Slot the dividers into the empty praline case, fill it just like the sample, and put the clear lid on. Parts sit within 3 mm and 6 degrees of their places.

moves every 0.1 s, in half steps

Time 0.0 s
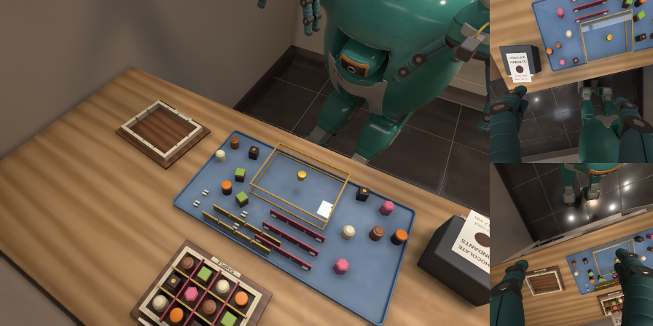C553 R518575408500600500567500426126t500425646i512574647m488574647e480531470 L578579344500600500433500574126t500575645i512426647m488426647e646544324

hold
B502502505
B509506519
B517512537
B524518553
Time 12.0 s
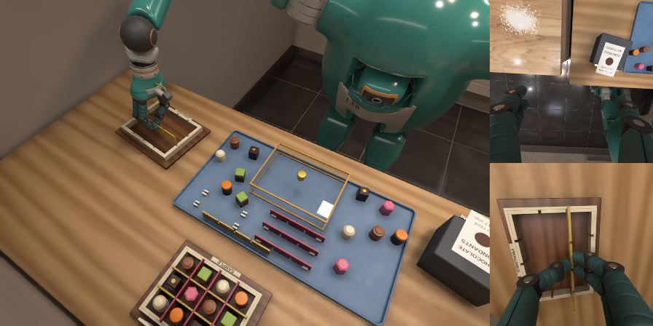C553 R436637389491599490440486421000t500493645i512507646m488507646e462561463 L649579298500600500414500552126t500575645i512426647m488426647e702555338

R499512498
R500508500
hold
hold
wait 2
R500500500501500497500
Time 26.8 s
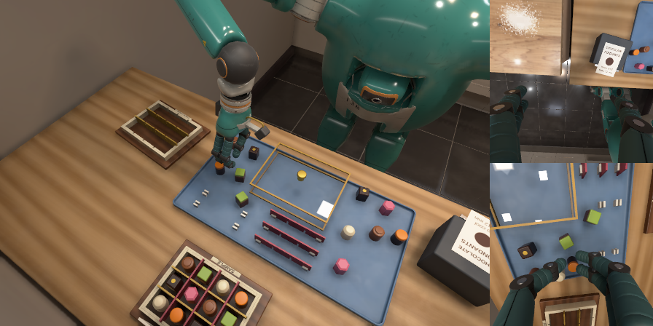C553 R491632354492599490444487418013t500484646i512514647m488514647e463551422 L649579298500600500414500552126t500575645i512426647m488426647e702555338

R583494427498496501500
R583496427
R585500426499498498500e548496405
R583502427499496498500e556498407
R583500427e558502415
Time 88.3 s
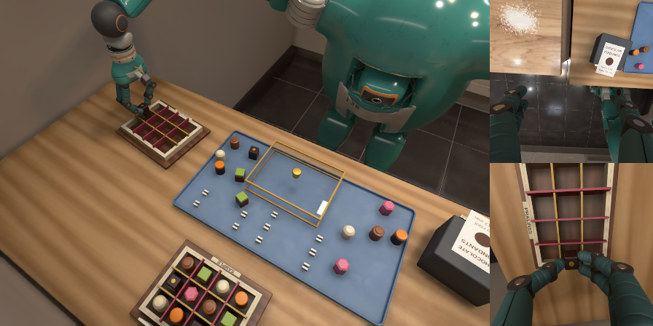C553 R425634404499600500439500421018t500482645i512517646m488517646e463562466 L649579298500600500414500552126t500575645i512426647m488426647e702555338

R500506500t500506499i500495499m500496499
R502512499t500505499i500496499
R501520497t500504498i500497499m500497499
R501524497t500504498
R500522500
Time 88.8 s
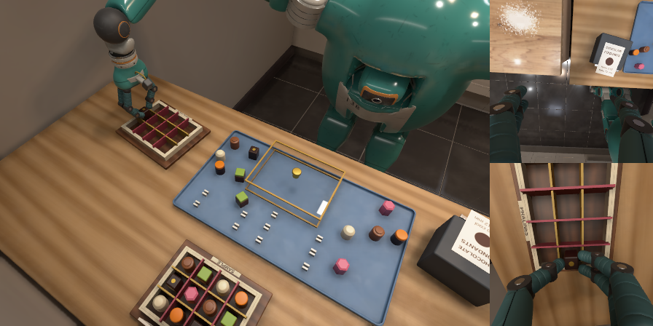C553 R425637403499600500439500421019t500482645i512518647m488518646e463562465 L649579298500600500414500552126t500575645i512426647m488426647e702555338

R501514502t500503499i500497499m500498499
R500506500
hold
Ri500498499
Rm500498500
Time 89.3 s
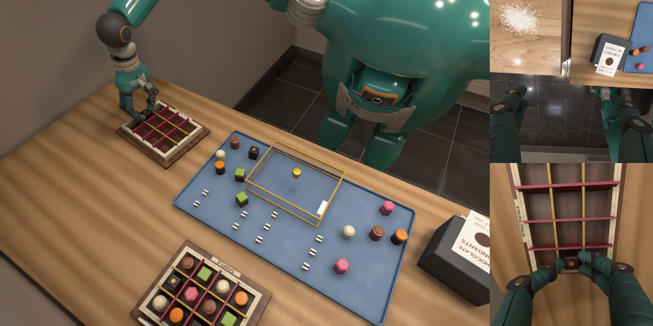C553 R425640403499600500439500421019t500482645i512518646m488518646e462563465 L649579298500600500414500552126t500575645i512426647m488426647e702555338

Rt500502500
Rt500501500i500499500m500499500
Rt500499500i500501500m500501500
Rt500498499i500502500m500502499
Rt500498500i500502500
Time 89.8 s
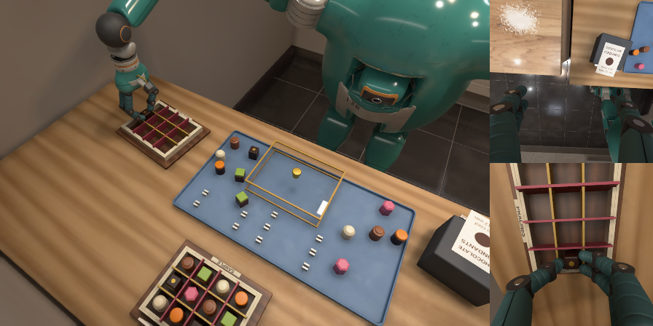C553 R425640403499600500439500421022t500480645i512519647m488519646e462563465 L649579298500600500414500552126t500575645i512426647m488426647e702555338

hold
Rt500499500m500501500
Rt500499500
hold
Rm500500501
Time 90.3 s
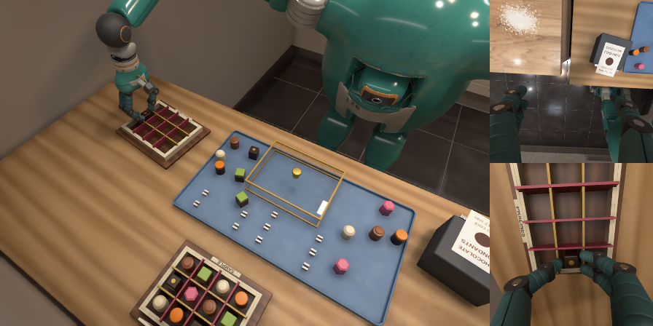C553 R425640403499600500439500421025t500478645i512520647m488521646e462563465 L649579298500600500414500552126t500575645i512426647m488426647e702555338

hold
R500498500m500500501
R500488500
R504476498
R524470489501498502500
R548472480501494502500
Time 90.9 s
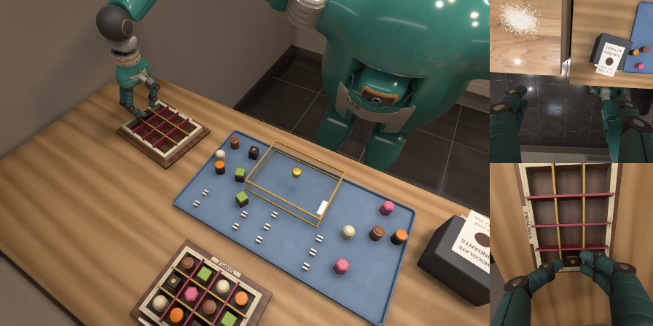C553 R428635402498600500440499420025t500478645i512520647m488521647e463562466 L649579298500600500414500552126t500575645i512426647m488426647e702555338

R572478469500492500500
R589486463499490498500
R594492460499488498500
R596496459500488500500
R596498459502490499500
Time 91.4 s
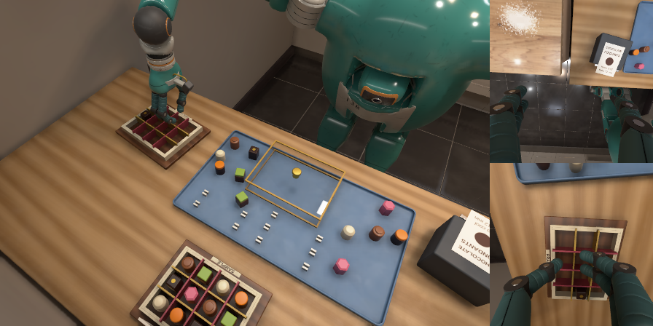C553 R452632392498600500448499415025t500478645i512520647m488521647e463561465 L649579298500600500414500552126t500575645i512426647m488426647e702555338

R596500459501490497500
R596502459499488498500
R596502459499488498500
R596504459499490498500e485508444
R596508459500490500500
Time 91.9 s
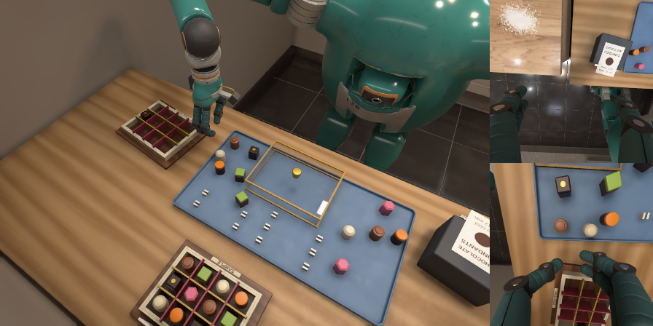C553 R478633381499600500457499410025t500478645i512520647m488521647e459564454 L649579298500600500414500552126t500575645i512426647m488426647e702555338

R596510459500488500500
R592514461501488497500
R581516465499490498500
R569518471500492500500
R547518481
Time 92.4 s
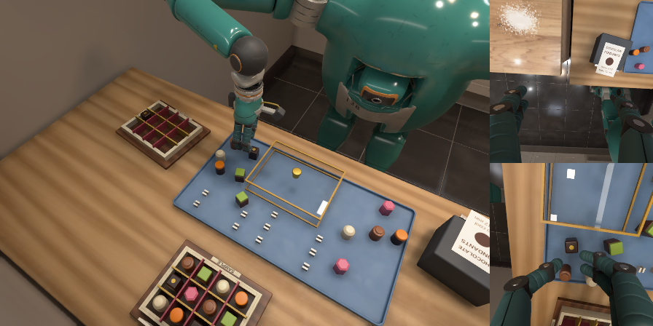C553 R500637372499600500465500406025t500478645i512520647m488521647e457569433 L649579298500600500414500552126t500575645i512426647m488426647e702555337

R526518490499498498500
R511512494
R504504498
hold
hold
R500502500t500498500i500502500m500501500
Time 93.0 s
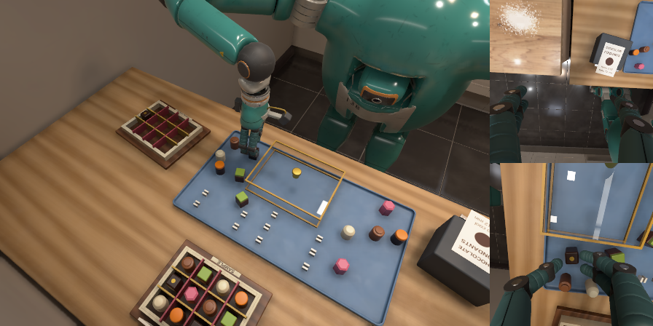C553 R502639371500600499466499406025t500478645i512520647m488521647e457571429 L649579298500600500414500552126t500575645i512426647m488426647e702555338

R499506498501502502500
R499514498t500499500
R501518497502502499500
R500516500
R500510500500500500500
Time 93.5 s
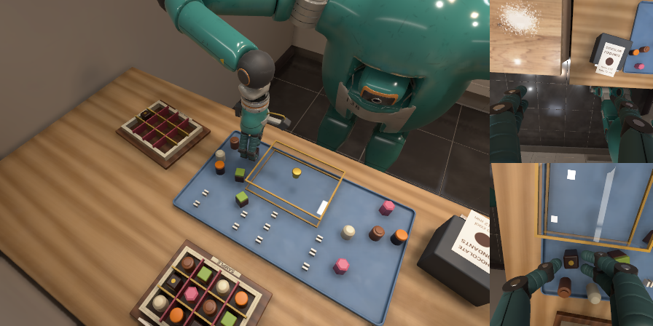C553 R502642371500600501464500407028t500477645i512522647m488521647e457573428 L649579298500600500414500552126t500575645i512426647m488426647e702555338

hold
R502502499
hold
R500500500
Rt500504500i500496500m500495500
Rt500505500i500495500m500494500
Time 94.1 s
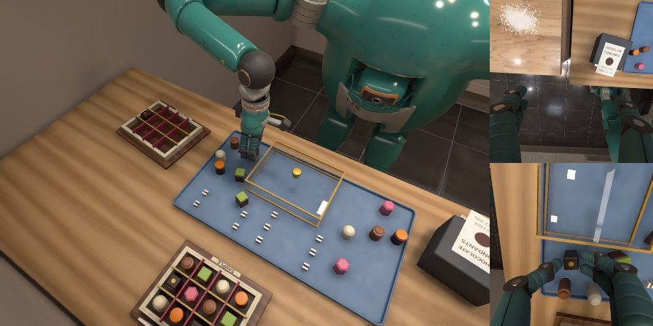C553 R502643371499600500464500407027t500478645i512522647m488521647e457573428 L649579298500600500414500552126t500575645i512426647m488426647e702555338

Rt500505500i500495500m500494500
Rt500505500i500495500m500494499
Rt500501500i500499500m500498499
Rt500504498i500497499m500496498
Rt500508497i500495498m500493498
Rt500510496i500494497m500492497
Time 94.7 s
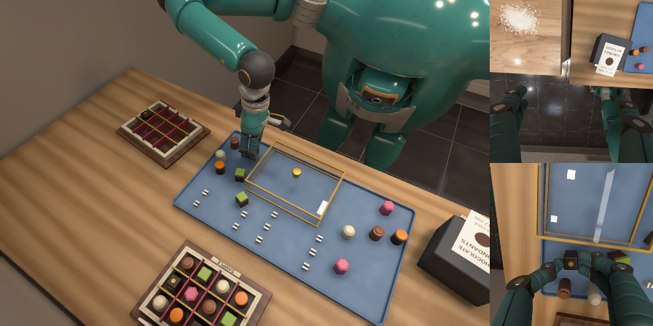C553 R502643371499600500464500407019t500481645i512518647m488517647e457573428 L649579298500600500414500552126t500575645i512426647m488426647e702555338

R500498500t500509497i500494498
R500488500t500509497i500494498
R496474500
R480464504500502500500
R458458507500506500500
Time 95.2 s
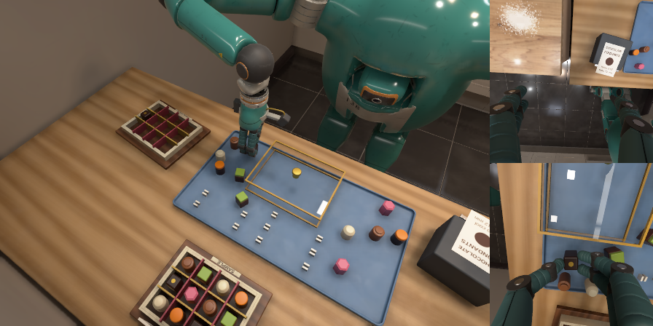C553 R500638371499600500464500407018t500482645i512517646m488516647e457571430 L649579298500600500414500552126t500575645i512426647m488426647e702555338

R433462512500510500500e502468554
R415468515500512500500
R405476518500512500500
R402484517500512500500
R399490516500512500500
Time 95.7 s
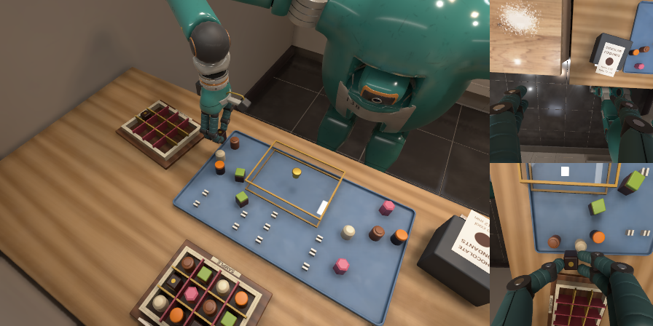C553 R478630375500600500455500411018t500482645i512517646m488516647e458565445 L649579298500600500414500552126t500575645i512426647m488426647e702555338

R399492516501512502500
R400494518501512502500
R400498518500512500500
R400502518500512500500
R404506516501512502500
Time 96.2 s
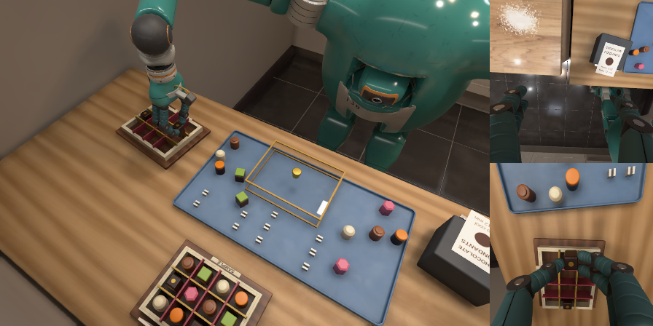C553 R454629379500600500446500416018t500482645i512517646m488516647e459565452 L649579298500600500414500552126t500575645i512426647m488426647e702555338

R415510515499512503500
R432514513498510501500
R455516509
R475516505501502502500
R489510501501502502500
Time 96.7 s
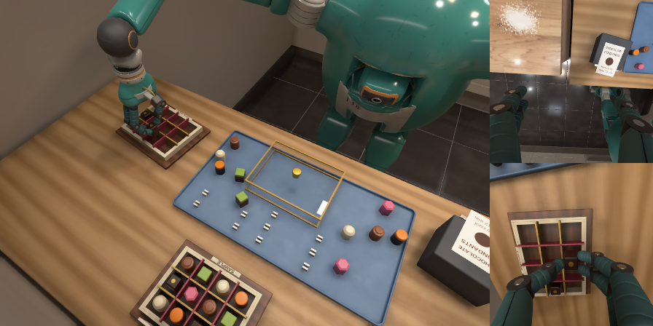C553 R436632382500600500439500421018t500482645i512517646m488516647e458566452 L649579298500600500414500552126t500575645i512426647m488426647e702555338

hold
hold
hold
R499502498500498500500t500507498i500495499m500494499
R499504498500496500500t500506498i500496499m500495499
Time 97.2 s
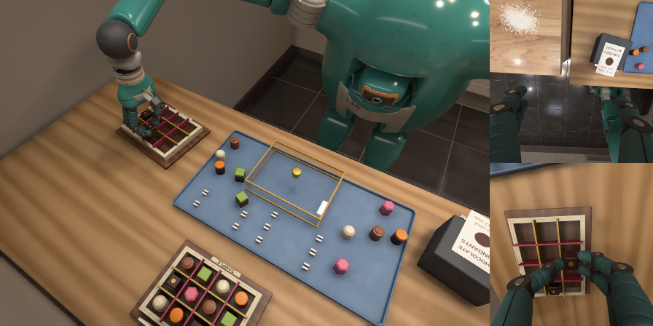C553 R435633382499600500439500420018t500482645i512517646m488516647e458567452 L649579298500600500414500552126t500575645i512426647m488426647e702555338

R500508500500492500500t500505498i500497499m500496499
R500514500500490500500t500504499
R500524500i500497499
R500530500500496500500t500504499m500496499
R500524500i500498500
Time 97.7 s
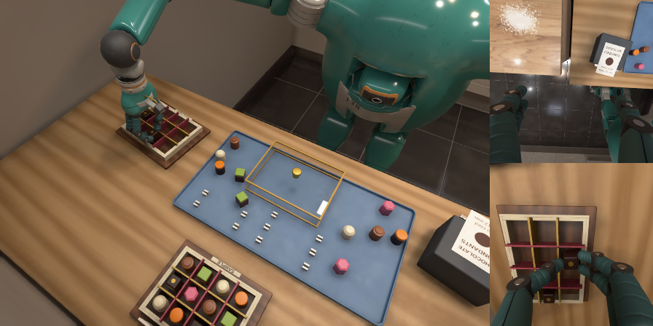C553 R435638382499600500444500417019t500481646i512518646m488516647e458568451 L649579298500600500414500552126t500575645i512426647m488426647e702555338

R500516500t500504499m500497499
hold
R500502500i500497499
Rt500503499
hold
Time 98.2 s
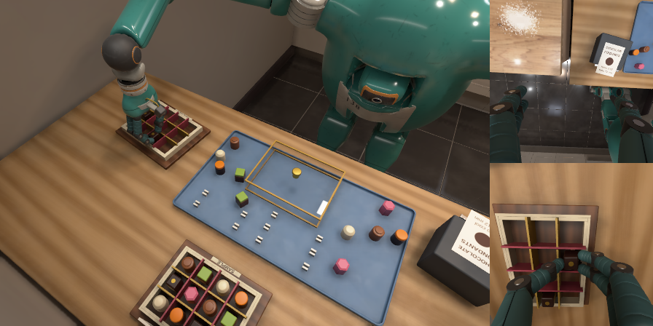C553 R435640382499600500444500417019t500481646i512518647m488517647e458569451 L649579298500600500414500552126t500575645i512426647m488426647e702555338

Rt500502499i500498499m500497499
Rt500501500i500499500m500499500
Rt500499500i500501500m500501500
Rt500498500i500503500m500502500
Rt500497500m500502500
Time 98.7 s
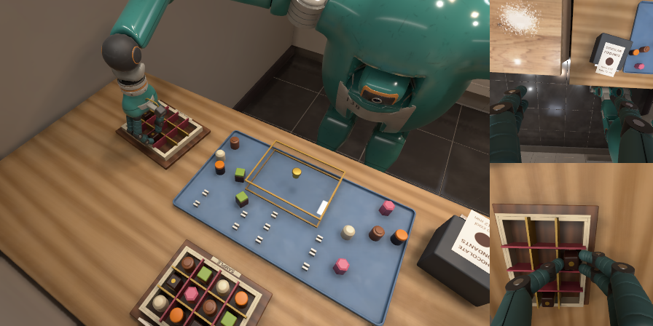C553 R435640382499600500444500417022t500480645i512520647m488519648e458569451 L649579298500600500414500552126t500575645i512426647m488426647e702555338

Rt500498500
Rm500501500
Rt500498501
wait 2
R500488500
R504476498t500498500
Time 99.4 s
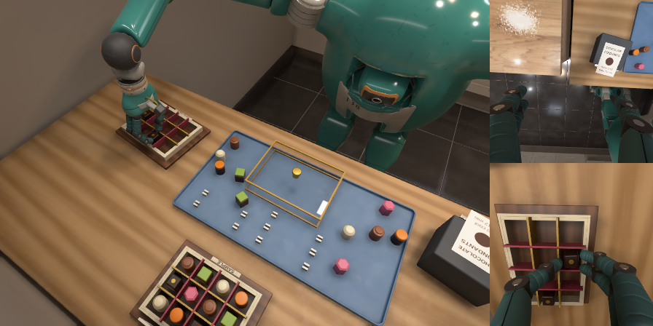C553 R435639382500600501444500417025t500478646i512521647m488520648e458568451 L649579298500600500414500552126t500575645i512426647m488426647e702555338

R523466487500504500500t500500499m500501500e504482498
R547466477500508500500i500499500m500501499e501484490
R571474463500510500500t500501500m500500499
R590488455500514500500t500501500
R597496451500514500500
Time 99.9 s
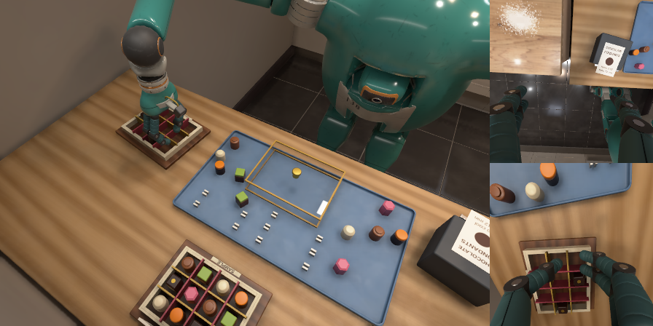C553 R452632374499600500437500422025t500478645i512520647m488520647e458566448 L649579298500600500414500552126t500575645i512426647m488426647e702555338

R597502451500514500500
R597508451500516500500
R595512452500516500500
R584518458499512498500e501508440
R570522466499510498500
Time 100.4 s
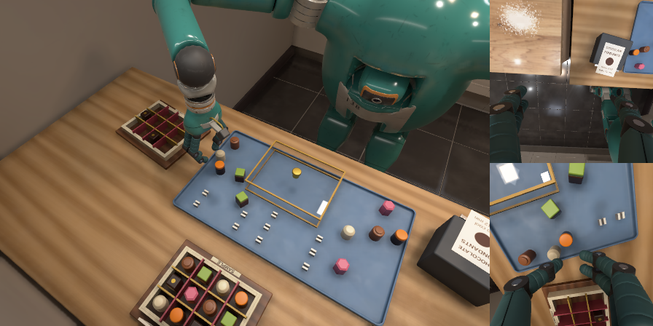C553 R476635362499600500428500431024t500479645i512520647m488520647e457569434 L649579298500600500414500552126t500575645i512426647m488426647e702555338

R547524478500508500500
R526522488
R509514495
R502504499499500498500
R500500500
